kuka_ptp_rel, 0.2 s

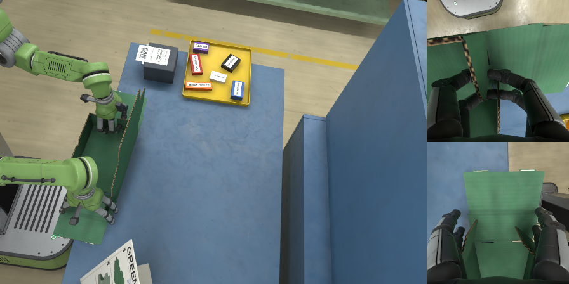R joints 0 -26 41 89 130 135 -47, 385 -200 854, -2 0 -100, -100 6 2, 126, tips 18 -74 147, 18 74 147, -18 74 147, -18 -74 147. L joints -16 -24 27 102 140 116 55, 393 118 839, 18 -1 -98, 20 98 2, 0, tips 19 -11 131, 18 -24 133, -18 -6 130, -18 9 128. Torso joints 780. Base. Camera 641 -627 2064, 6 52 -85, 99 11 13

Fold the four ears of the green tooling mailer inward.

; hold
